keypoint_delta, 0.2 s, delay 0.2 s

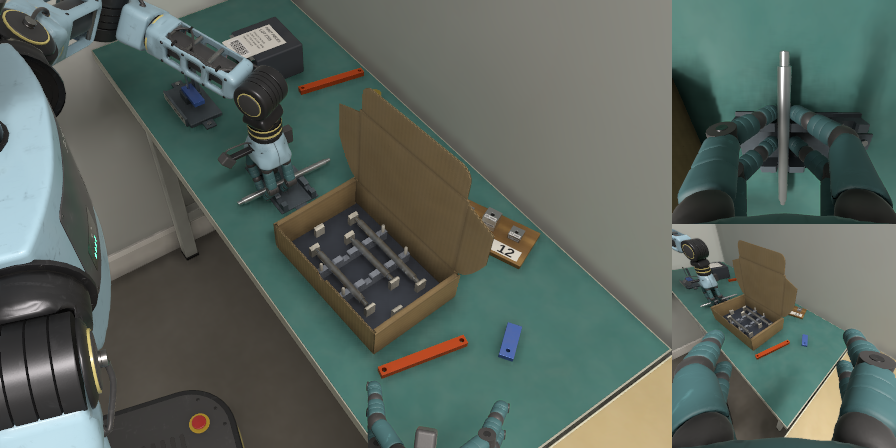R 100 691 295, 23 38 90, 97 -10 -21, 112, tips 19 -66 131, 19 66 131, -19 66 131, -19 -66 131. L -124 953 854, 0 100 0, -56 0 83, 9, tips 18 12 132, 19 -13 132, -19 -13 132, -19 12 132. Base. Camera 1777, 0 78 62, 100 1 0

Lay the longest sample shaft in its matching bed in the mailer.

R500500500 L500483500505500493495500508t500477487i500532479m500531480r500469480 B500500500
